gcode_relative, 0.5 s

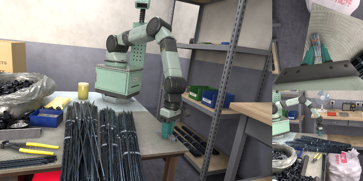R 305 455 15, 0 0 -100, 95 -32 0, 25. Camera 1035 618 375, -88 -41 -24, -44 89 10

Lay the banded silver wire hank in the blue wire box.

G91 G1 X0.6 Y-1.7 Z34.0 A0.0 B0.1 C1.2 S0.0
